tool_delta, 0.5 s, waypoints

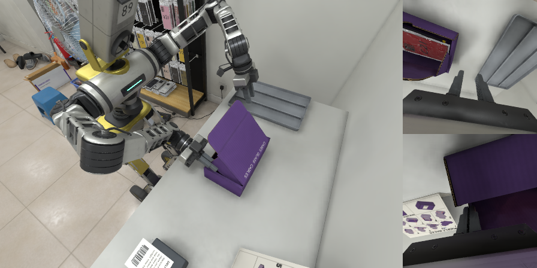R 22 604 328, 78 33 -53, 56 -2 83, 2. L 171 512 588, 32 94 -11, 44 -4 90, 29. Base. Camera 702, -3 78 62, 100 4 0

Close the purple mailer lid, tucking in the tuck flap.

R500499501500503501498 L486500480506502576514 B500500500
